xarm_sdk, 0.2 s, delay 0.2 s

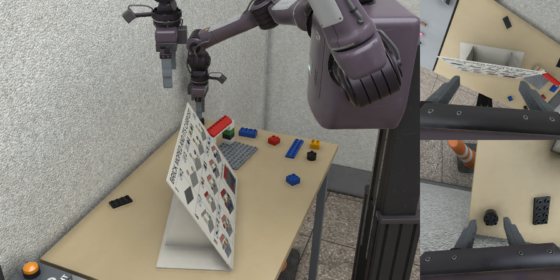R 434 -609 50, 0 0 -100, 14 99 0, 49. L 483 -11 446, 0 0 -100, 0 -100 0, 110. Base. Camera 366 1148 902, 2 -87 -48, -100 -1 -1
right.set_servo_cartesian([433.7, -609.3, 50.3, 179.8, 0.1, 171.7])
right.set_gripper_position(378)
left.set_servo_cartesian([482.7, -11.2, 446.0, -179.9, 0.1, 0.0])
left.set_gripper_position(850)
base.move(0.0, 0.0, 0.0)

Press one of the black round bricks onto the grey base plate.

right.set_servo_cartesian([435.8, -608.0, 30.5, 179.9, 0.1, 171.8])
left.set_servo_cartesian([483.4, -11.4, 445.4, -179.9, 0.1, 0.0])
base.move(-0.1, 0.1, 0.0)
